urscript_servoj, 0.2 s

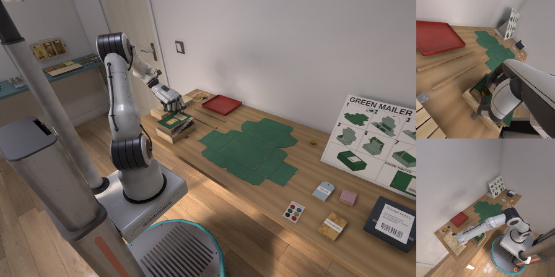R joints -49 30 95 -59 94 106, 493 313 88, 0 0 -100, 30 -95 0, 14, tips 24 41 155, 25 89 155, 9 64 89, -14 61 80, -31 59 73. Torso joints 477. Base. Camera -175 -634 749, 55 58 -60, 67 -74 -10
servoj([-0.8568, 0.5270, 1.6527, -1.0342, 1.6377, 1.8578])
rq_move(229)
set_thumb([0.024, 0.041, 0.155])
set_index([0.025, 0.089, 0.155])
set_middle([0.009, 0.064, 0.089])
set_ring([-0.014, 0.061, 0.080])
set_little([-0.031, 0.059, 0.073])
set_torso([0.477])
set_base([0.000, 0.000, 0.0000])

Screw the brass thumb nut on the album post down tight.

servoj([-0.8776, 0.3893, 1.8691, -1.0976, 1.3097, 1.7634])
set_index([0.024, 0.090, 0.156])
set_middle([0.009, 0.063, 0.089])
set_ring([-0.014, 0.061, 0.079])
set_little([-0.030, 0.059, 0.073])
set_base([0.000, 0.000, 0.0001])
